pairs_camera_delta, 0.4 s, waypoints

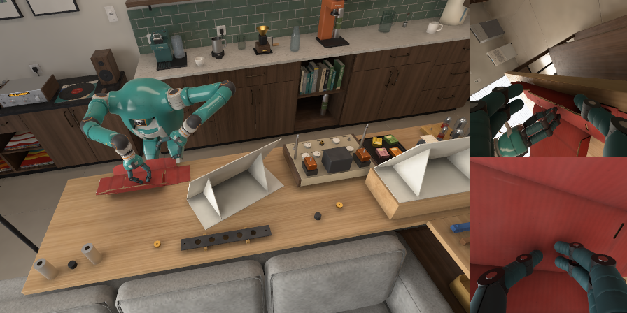R -452 116 1332, 26 77 58, 87 -44 20, 15, tips 0 -16 145, 12 16 147, -12 16 147. L -367 -17 1406, -69 67 27, 72 67 17, 68, tips 0 43 145, 12 -42 146, -12 -42 146. Base. Camera 1854, -7 -73 -68

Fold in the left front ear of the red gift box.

R: position x=+1 y=+12 z=+10 rotation rx=+0.7 ry=+0.3 rz=-0.2 grip=+9 thumb thumb_x=+0 thumb_y=-9 thumb_z=+5 index index_x=+0 index_y=+1 index_z=+0 middle middle_x=+0 middle_y=+0 middle_z=+0 | L: position x=-1 y=+19 z=-44 rotation rx=-0.6 ry=-2.5 rz=+2.7 grip=+1 thumb thumb_x=+0 thumb_y=+0 thumb_z=+0 index index_x=+0 index_y=+0 index_z=+0 middle middle_x=+0 middle_y=+0 middle_z=+0 | base forward=+0 left=+0 turn_left=+0.0
